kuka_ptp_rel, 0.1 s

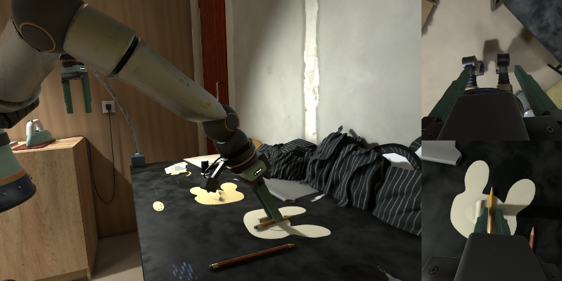R joints 35 115 -76 89 108 -26 15, 272 -719 25, 39 -31 -87, -64 -77 -1, 12. L joints 114 0 -78 83 -67 103 -91, 342 -65 255, 0 0 -100, 0 -100 0, 80. Torso joints 212. Camera -241 -841 266, 88 45 -16, 44 -89 -5

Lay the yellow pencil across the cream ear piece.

R: PTP_REL {A1 -0.75, A2 0.93, A3 2.62, A4 0.94, A5 -0.80, A6 -1.94, A7 1.25}
L: PTP_REL {A1 -0.02, A2 -0.08, A3 -0.04, A4 -0.15, A5 -0.02, A6 0.02, A7 -0.07}
